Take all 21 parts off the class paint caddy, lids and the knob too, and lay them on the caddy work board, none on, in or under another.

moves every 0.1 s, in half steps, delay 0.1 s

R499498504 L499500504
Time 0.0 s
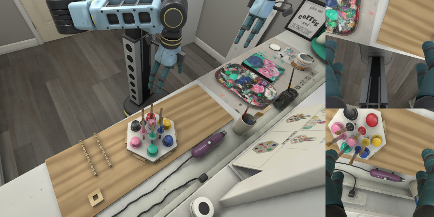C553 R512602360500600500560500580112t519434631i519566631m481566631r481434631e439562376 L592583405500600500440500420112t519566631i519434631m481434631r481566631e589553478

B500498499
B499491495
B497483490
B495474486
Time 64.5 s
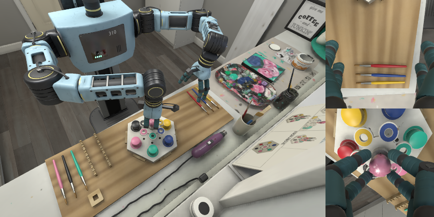C553 R502644339500600500480500402021t519481631i519519631m481519631r481481631e425593336 L545636378483598488443500582112t519564631i519435631m481436631r481564631e556598460

R498498502500646500500
R498498502500644500500
R496498499500644500500
R496498499500646500500
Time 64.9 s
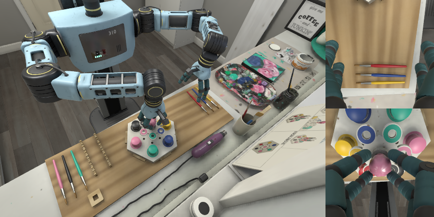C553 R502644339500600500411500454021t519481631i519519631m481519631r481481631e425590336 L545636378483598488443500582112t519564631i519435631m481436631r481564631e556598460

R498498502500646500500
R498500502500646500500
R498500502500646500500
R498498502500646500500e503484507
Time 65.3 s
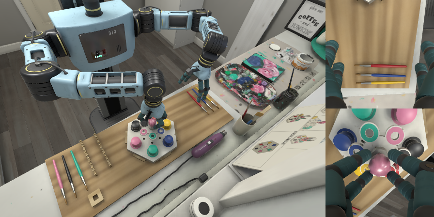C553 R502644339500600500409500541021t519481631i519519631m481519631r481481631e425589337 L545636378483598488443500582112t519564631i519435631m481436631r481564631e556598460

R496498499500646500500
R496498499500644500500
R496498499500644500500
R498498502502646500500
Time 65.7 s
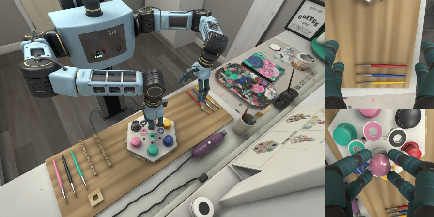C553 R501644339500600500475500597021t519481631i519519631m481519631r481481631e424586337 L545636378483598488443500582112t519564631i519435631m481436631r481564631e556598460

R498500502500646500500
R498498502500646500500
R498500502500646500500
R498498502500618500500e504484509
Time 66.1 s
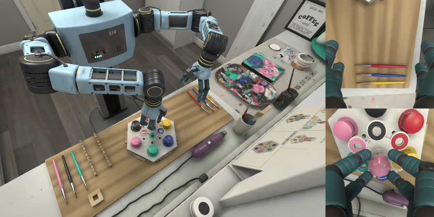C553 R502644339500600499560500580021t519481631i519519631m481519631r481481631e425583338 L545636378483598488443500582112t519564631i519435631m481436631r481564631e556598460

R498498500500572500500
R496498499
hold
hold
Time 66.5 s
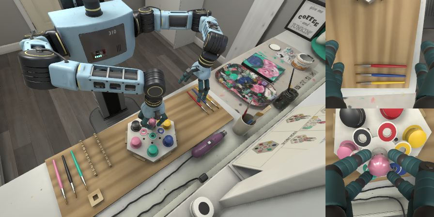C553 R502644339500600499592501539021t519481631i519519631m481519631r481481631e425581340 L545636378483598488443500582112t519564631i519435631m481436631r481564631e556598460

hold
R498498502500494500500t500505500i500496500m500495500r500505500
R498498502500490500500
R498498502500486500500t500505500i500496500m500495500r500505500
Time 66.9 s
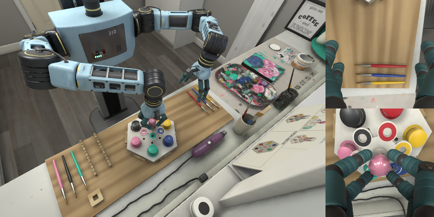C553 R502644339500600500592501540017t519484631i519517631m481517631r481483631e425581339 L545636378483598488443500582112t519564631i519435631m481436631r481564631e556598460

R496500499500484498500t500505500i500496500m500495500r500505500
R496500499500480498500t500505500i500496500m500495500r500505500
R498500500500474500500t500499500i500496500m500498500r500506500
R498498502500458500500t500501499i500499499r500502499
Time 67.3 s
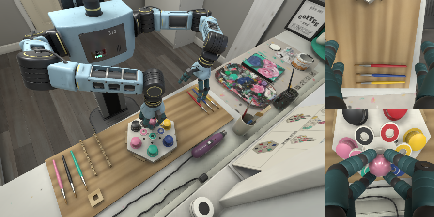C553 R501644339500600500587500549009t519489631i519513631m481512632r481488632e425582339 L545636378483598488443500582112t519564631i519435631m481436631r481564631e556598460

R498500502500438500500t500506498i500492497m500491496r500509496
R498500502500408500500t500512495i500485493m500484492r500516492
R498498502500382500500m500484493r500517492
R498498502500364500500t499510495i500484492m500484492r500517491
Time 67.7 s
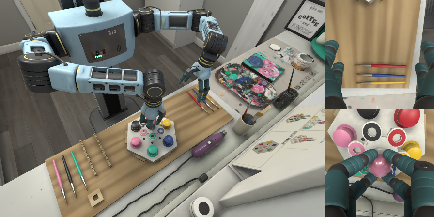C553 R502644339500600500559500581003t519491630i519511630m481509630r481490631e425583339 L545636378483598488443500582112t519564631i519435631m481436631r481564631e556598460

R498496502500356500500t499511495i500482492m500483492r500518491
R496496501500356500500i500481491m500482491r500519490
R496496501500356498500i500482491
R496496501500356498500
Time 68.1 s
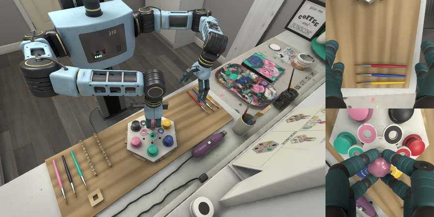C553 R502644339500600500476500597002t520492630i519510630m481508630r481491630e425586338 L545636378483598488443500582112t519564631i519435631m481436631r481564631e556598460

R498496500500354498500
R498496502498354500500
R498496502498354500500
R498496502500356498500
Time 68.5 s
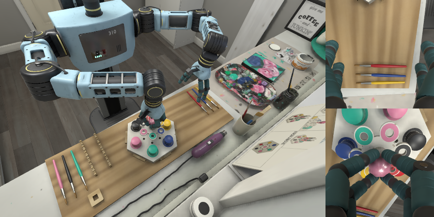C553 R502644339500600500409500542002t520492630i519510630m481508630r481492630e425589337 L545636378483598488443500582112t519564631i519435631m481436631r481564631e556598460

R498496500500356498500e502504500
R498496500500356498500
R498496500500354500500
R498496500500354500500
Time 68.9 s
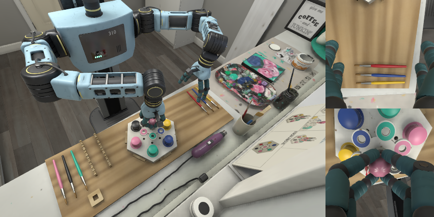C553 R501644339500600500410500457002t520492629i519510630m481508630r481492630e425590336 L545636378483598488443500582112t519564631i519435631m481436631r481564631e556598460

R498496502500356498500
R498496502500356498500
R498496502500356498500
R498498502500354500500
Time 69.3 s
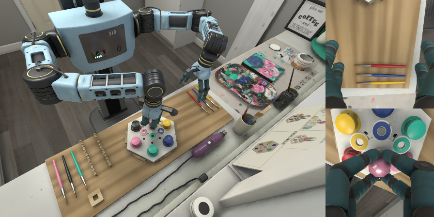C553 R502644339500600500476500403001t520492630i519510630m481508630r481492630e425592336 L545636378483598488443500582112t519564631i519435631m481436631r481564631e556598460

R498498500500354500500
R498498500500356500500
R498496502500356500500
R496494501500356500500
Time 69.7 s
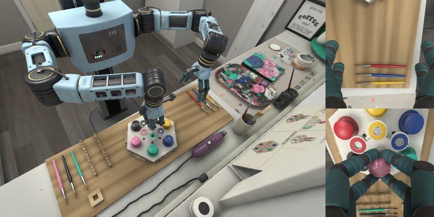C553 R502644339500600500561500420001t520492630i519510630m481508630r481492630e425593336 L545636378483598488443500582112t519564631i519435631m481436631r481564631e556598460

R496492501500364500500
R496492501500404500500
hold
hold
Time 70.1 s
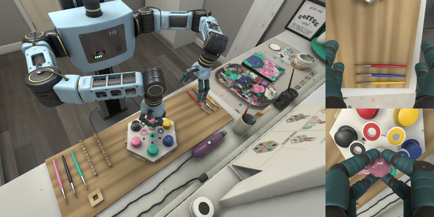C553 R501643339500600500598500481001t520492630i519510630m481508630r481492630e425594336 L545636378483598488443500582112t519564631i519435631m481436631r481564631e556598460

R498498500
hold
hold
R496482499 L494500499
